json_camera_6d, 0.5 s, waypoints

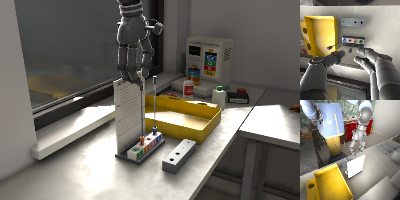R -29 -75 839, 10 86 50, -50 48 -72, 29, tips 0 -25 176, 15 29 178, -15 23 178. Camera 500, -1 -94 -35
{"arm": {"position": [-0.029, -0.075, 0.839], "rotation": [0.860, 0.175, -0.480, -0.500, 0.480, -0.720], "gripper": 0.029, "thumb": [0.000, -0.025, 0.176], "index": [0.015, 0.029, 0.178], "middle": [-0.015, 0.023, 0.178]}}

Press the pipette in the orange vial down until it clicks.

{"arm": {"position": [-0.032, -0.083, 0.837], "rotation": [0.859, 0.169, -0.484, -0.490, 0.548, -0.678], "gripper": 0.028, "thumb": [0.000, -0.025, 0.176], "index": [0.015, 0.025, 0.178], "middle": [-0.015, 0.024, 0.177]}}
